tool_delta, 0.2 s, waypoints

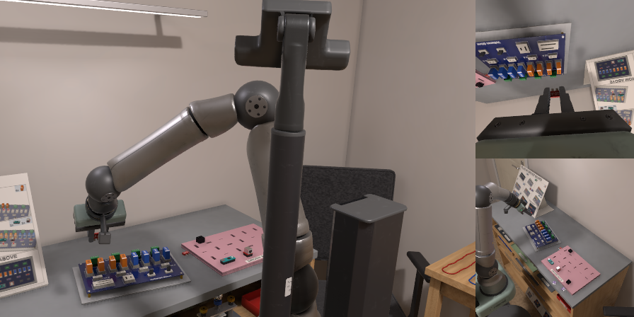R -329 475 1010, -27 79 55, -90 0 -45, 18. Base. Camera 625, 1 25 97, 100 -4 0

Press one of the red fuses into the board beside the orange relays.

R504500506500500500482 B500500500
